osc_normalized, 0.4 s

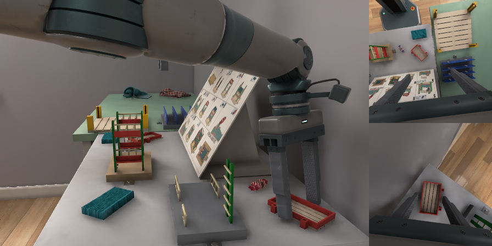R 797 -223 818, 9 -18 -98, -88 -47 0, 78. L 586 348 1045, 0 0 -100, 0 100 0, 128. Base. Camera 527 -668 1085, 13 96 -23, 99 -13 0

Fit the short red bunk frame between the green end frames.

[0.000, -0.002, -0.002, 0.000, 0.000, 0.000, -0.15, 0.000, 0.000, 0.000, 0.000, 0.000, 0.000, -1.00, 0.000, 0.000, 0.000]
